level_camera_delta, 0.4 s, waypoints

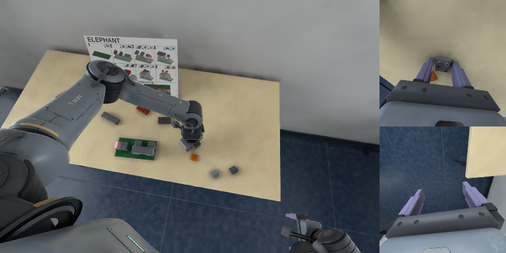R 366 726 -119, 0 100 0, 7 0 100, 94. L 7 841 231, 0 100 0, 76 0 65, 47. Base. Camera 863, 0 93 36, 100 0 0

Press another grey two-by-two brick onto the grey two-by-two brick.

R500500500 L500501500500501500453 B500500500
